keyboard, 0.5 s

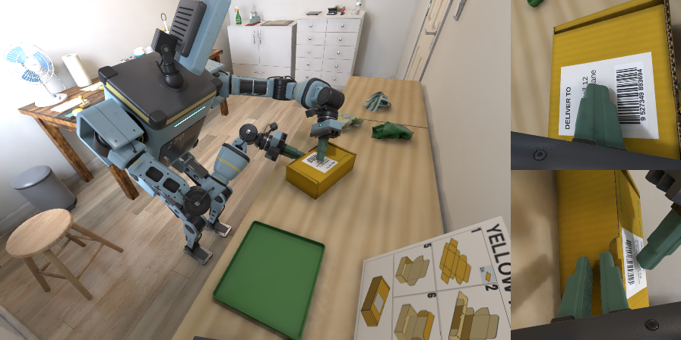R 126 539 685, 90 35 -26, 32 -93 -16, 10. L 189 504 629, -23 70 -67, -38 57 73, 0. Base. Camera 594, -5 66 75, 100 7 0

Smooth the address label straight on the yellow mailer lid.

L> a19 f1 w23
